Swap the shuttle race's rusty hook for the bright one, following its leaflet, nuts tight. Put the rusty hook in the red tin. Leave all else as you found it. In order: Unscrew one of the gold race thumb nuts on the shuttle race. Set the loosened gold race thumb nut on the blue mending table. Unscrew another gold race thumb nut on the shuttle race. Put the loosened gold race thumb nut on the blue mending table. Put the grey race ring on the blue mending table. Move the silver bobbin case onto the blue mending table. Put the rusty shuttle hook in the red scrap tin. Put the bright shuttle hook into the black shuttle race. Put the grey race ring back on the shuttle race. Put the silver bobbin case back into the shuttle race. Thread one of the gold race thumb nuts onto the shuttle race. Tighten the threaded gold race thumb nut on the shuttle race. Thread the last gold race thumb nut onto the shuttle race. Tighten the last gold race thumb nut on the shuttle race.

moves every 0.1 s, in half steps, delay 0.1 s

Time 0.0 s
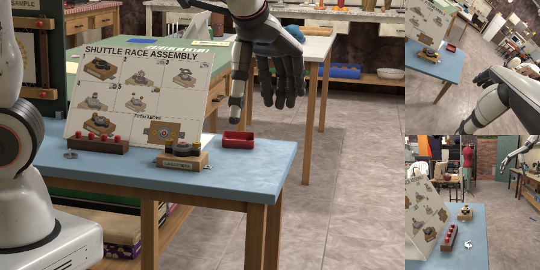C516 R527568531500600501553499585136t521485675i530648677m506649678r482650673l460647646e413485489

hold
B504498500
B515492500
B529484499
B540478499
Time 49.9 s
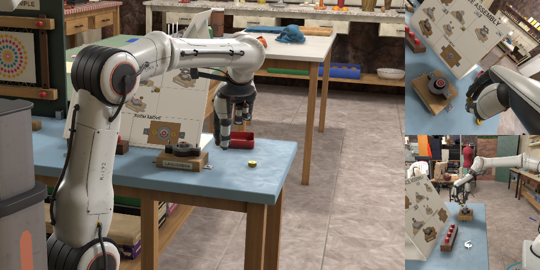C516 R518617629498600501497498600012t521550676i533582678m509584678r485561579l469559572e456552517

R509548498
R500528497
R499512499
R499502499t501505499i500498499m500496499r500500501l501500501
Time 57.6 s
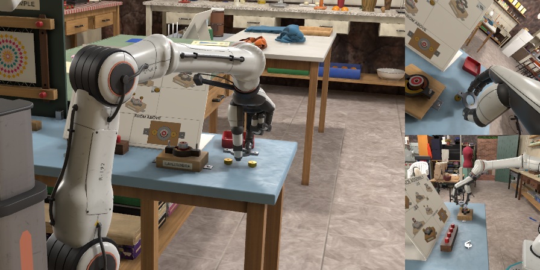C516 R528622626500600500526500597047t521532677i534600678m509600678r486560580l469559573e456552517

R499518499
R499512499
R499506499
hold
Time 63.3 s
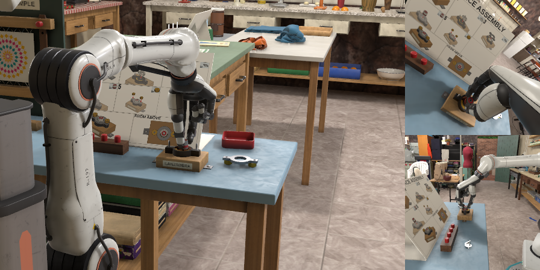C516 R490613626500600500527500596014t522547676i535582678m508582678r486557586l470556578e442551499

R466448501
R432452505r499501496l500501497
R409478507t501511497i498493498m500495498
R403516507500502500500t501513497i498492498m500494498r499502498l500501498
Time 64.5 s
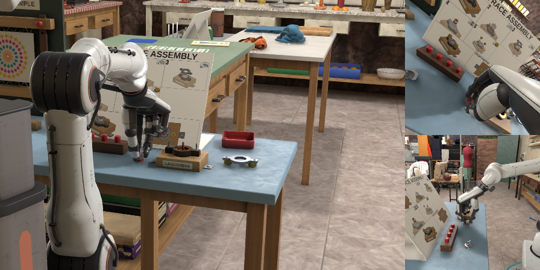C516 R460625628500600499528501596014t522547676i534581678m509582677r486561580l469559572e443552493

hold
R501500499500498500500t501511497i498494498m500496498
Rt500504499i499498499m500498499
R500498500500498500500t500499500i500501500m500501500
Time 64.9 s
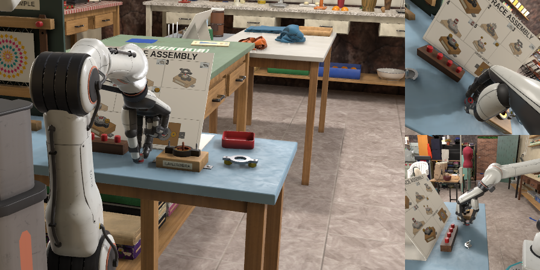C516 R460625628500600500527500596014t522547676i534582678m509582678r486561580l469559572e443552493

R500494500500498500500t500499500i500501500m500501500
R501484499t500498500i500501500m500502500
R501470499t500498500i500502500m500502500
R501452499t500494500i500507500m500507500r500499502l500499502
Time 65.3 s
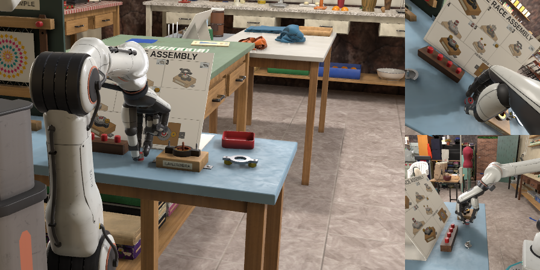C516 R460623628500600500526500597018t522544677i534583679m509584678r486561580l469559572e443552493

R501438499t500492500i500512500m500510500r500498506l500500504
R501434499t500495500i499509500r500498505l501497507
R501444499t500499500r500498509l501499504
R500466500l501498507
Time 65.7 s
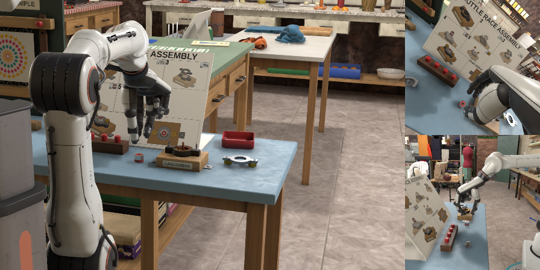C516 R460610628500600500526500597035t522537677i534594678m509594678r486559585l469557578e443552492

Rr500499507l501499505
Rr500500503l501498504
R501500499r500500502l501500502
Rr500500501l500500501
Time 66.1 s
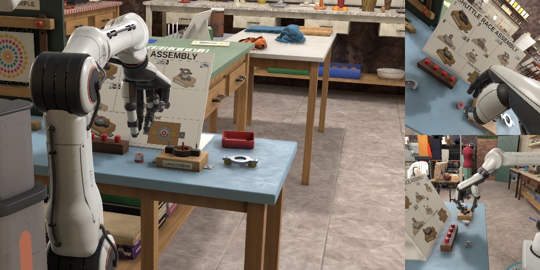C516 R460607628500600500526500597035t522538677i533594679m509594678r486557593l470556584e443552493

Rt500494501i500508501m500495497
Rt499478503i497526503m499478480
Rt499461502i493540501m499470456
Rt501458499i490542497m500473443
Rt501467495i492528495m501488455
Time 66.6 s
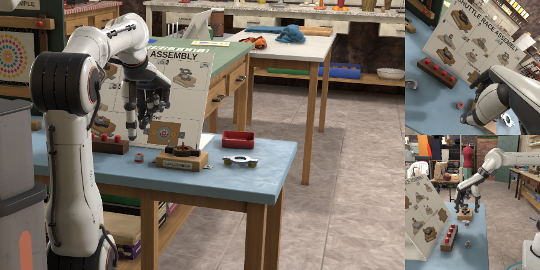C516 R460607628500600500526500597066t521509680i529627681m507567645r486557593l469556584e443552493

Ri495514496m501500474
Rm501501488
Rm500501494
Rm500500497
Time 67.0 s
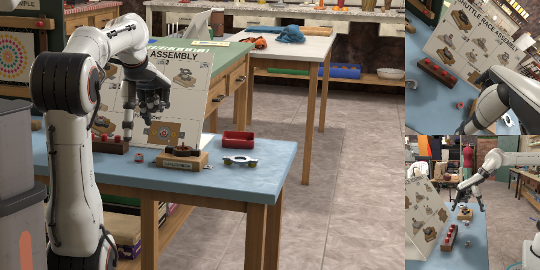C516 R460607628500600500526500597097t522486675i522646677m509562607r486557593l469556584e443552493

R501498499t499504501i499498500
R513494499t499513502i499493501
R530490497t500518502i500488501
R554492494i500493499
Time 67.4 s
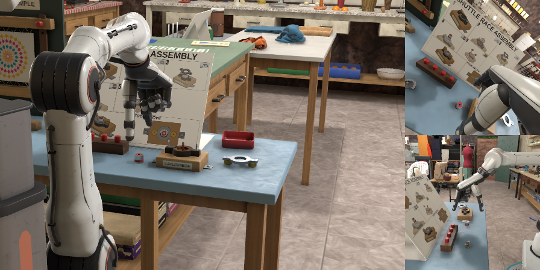C516 R462607628500600500526500597085t521493676i521637680m508562605r486557593l469556584e443552493

R577494492t500511500i500495498
R591500493t500511500i500494499
R592504491500502500500t500511500i500489500
R580512492t500510500i500488500
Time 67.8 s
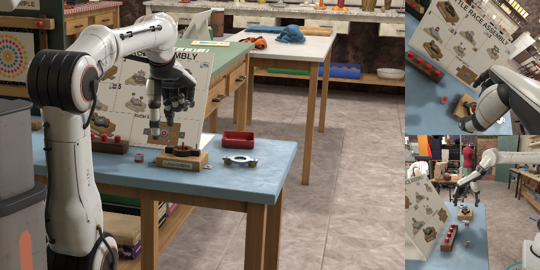C516 R479606626499600500526500597065t521509677i522628678m508562605r486557593l469556584e442551496

R557518494501502499500t500509500i500489500
R533514497t500509500i500489500
R511504498t500509500i500488500
Rt500498500i500499500
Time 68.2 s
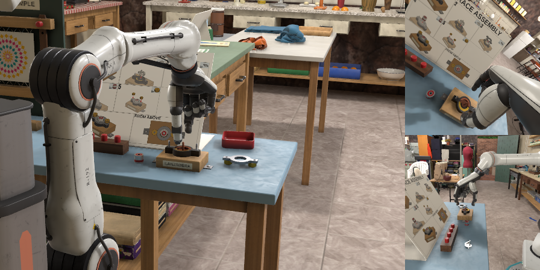C516 R490609626499600500527500596046t521521677i522613678m508562605r486557593l469556584e442551499

Rt500503499i500495499m500500499r500500499l501500499
Rt500501500i500497500m501500500r500500501l501500501
Rt500504500
Rt500502500i500499500m500500501r500500501l500500501
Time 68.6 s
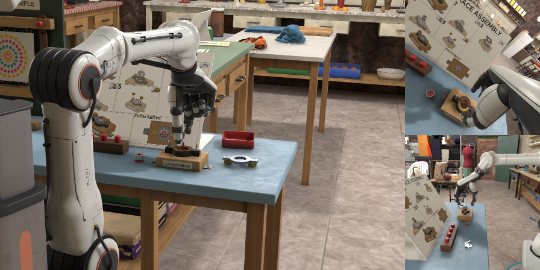C516 R490609626500600500527500596040t521524677i522607678m509562605r486557594l470556584e442551499

R501502499t500509499i500493499m500500498r500500497l500500498
R501512499t500503500i500498500m499500500r500500499l500500499
R500522497t500507499i500493499m500500498r500500498l500500498
R500524497t500497500i500503500m500500502r500500501l500500501
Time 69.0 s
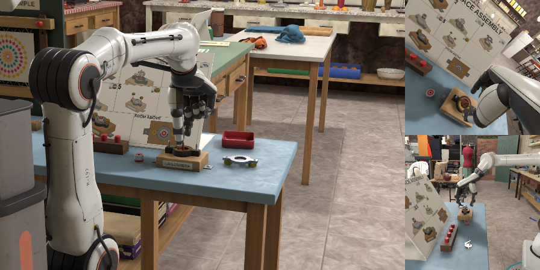C516 R490611626500600500527500596032t521529676i522603678m509562604r486557593l470556583e442551499

R501518499m500500501
R500512497
R499506499
hold
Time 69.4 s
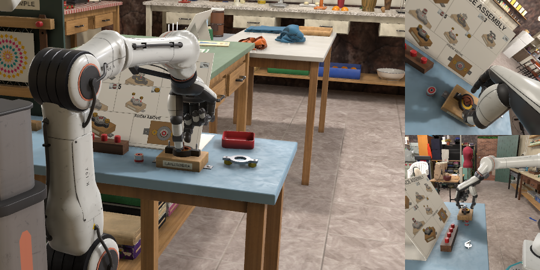C516 R490615625500600500527500596035t521527676i522605677m509562605r486557593l469556584e442551499

R500500500
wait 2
Rt500503500i500499500
Rt500505500i500497500
hold
Rt500504500i500497500
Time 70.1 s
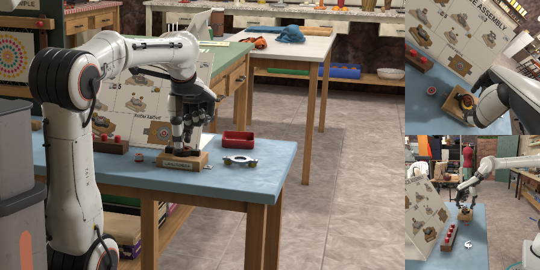C516 R490615626500600500527500596033t521529676i522605678m509562605r486557593l469556584e442551499

Rt500503500i499497500
Rt500503500
Rt500503500i500497500
Rt500503500i500497500
Rt500503500i500497500
Rt500503500i500497500
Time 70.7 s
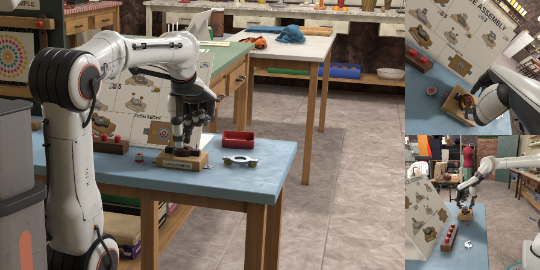C516 R490615626500600500527500596023t522536676i522600678m509562605r486557593l469556584e442551499

Rt500503500i500497500
Rt500503500i500497500
Rt500503500i500497500
Rt500503500i500497500
Rt499503500i499496500
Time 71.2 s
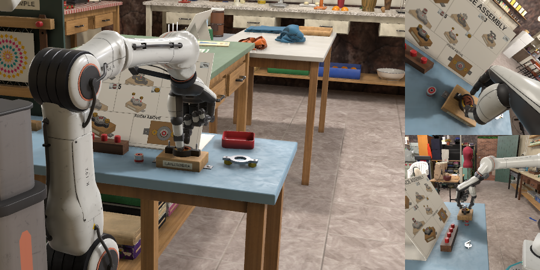C516 R490615626500600500527500596018t522540676i522597678m509562605r486557593l469556584e442551499

Rt499503500
Rt500503500i500496500
Rt500503500i500496500
Rt500503500i500496500
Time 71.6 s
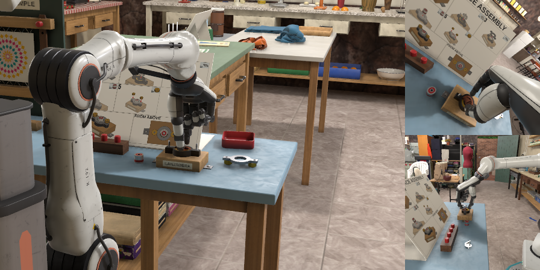C516 R490615626500600500527500596013t521543676i521593678m509562605r486557593l469556584e442551499

Rt500503500i500496500
Rt500503500i500495500
Rt500503500i500495500
Rt500503500i500495500
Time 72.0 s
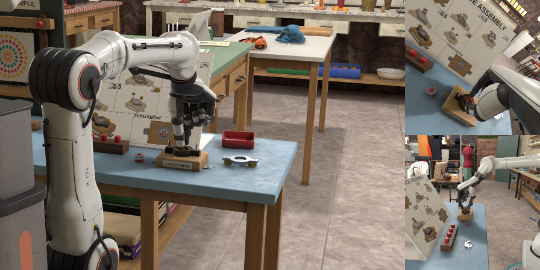C516 R490615626500600500527500596007t521547676i522589678m509562605r486557593l469556584e442551499

Rt500503500i501495500
Rt500503500i501495500
Rt500503500i501495500
Rt500503500i500495500
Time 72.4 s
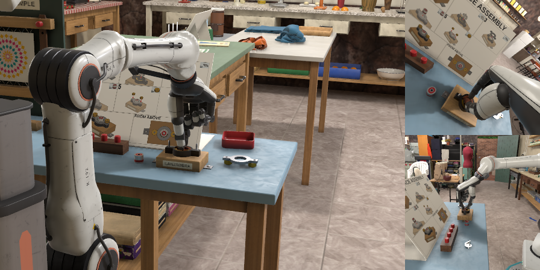C516 R490615626500600500527500596000t522551676i523582678m509562605r486557593l469556584e442551499

Rt499503500i500495500
Rt499504500i500495500
Rt500499500i500499500
Rt501505498i501494497m500500499r500500499l501500499
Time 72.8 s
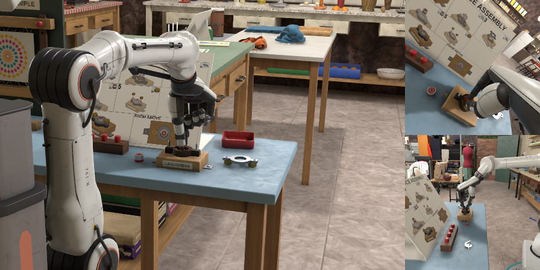C516 R490615626500600500527500596000t521553677i523578679m509562605r486557593l469556584e442551499

Rt501510496i502489495m500500495r500500496l501501496
Rt502515495i503486494
Ri502487495m500500495r500500496l501501496
Rm500500496r500500496l501501497
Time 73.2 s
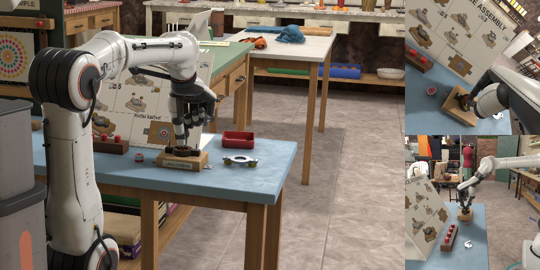C516 R490615626500600500527500596000t522554676i524576677m509562601r486557590l470557581e442551499

R500490497m500500496r500500496l501501497
R500480497m500500496r499501496l500501497
R501466499m500500496r499501496l500500497
R507460502m500500496r500501496l500501497
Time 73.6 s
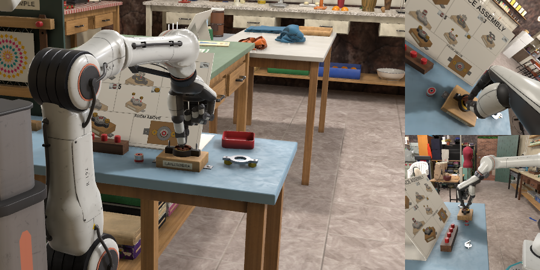C516 R490613625500600500527500596000t522554676i523576677m509562596r486557586l470558577e442551499

R533462516500506500500m500500496r500501496l500501497
R562470535500512500500m500500496l500501497
R573482550499512501500m500501497r499502498
R571490560500512500500
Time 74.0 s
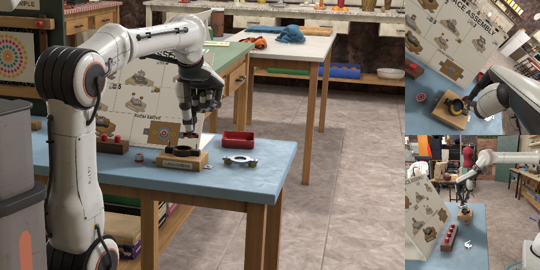C516 R497605629500600500531500595000t522554676i523576677m509562592r486558581l469559573e445551505

R565496568501512499500
R560500575501510499500m500501499r500502499
R554504580501510499500
R550506582503510497500
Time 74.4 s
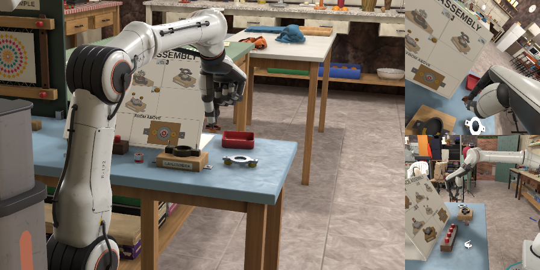C516 R511604644499600499539501592000t522555676i523576677m509564590r486560580l469559572e454553522

R547510581503510497500
R546514580503510497500
R545520576503512497500
R544526568504512499500
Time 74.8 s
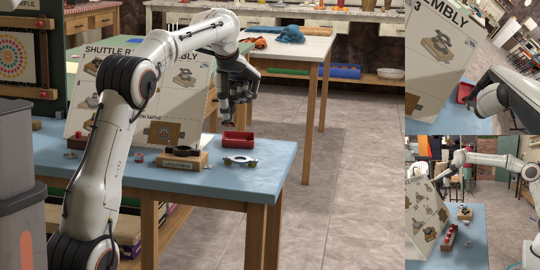C516 R522607662499600499546501589000t522555676i523576677m509564589r486561580l469559572e464561541

R533532548504508499500
R521532526503506497500
R508516512
R503504503
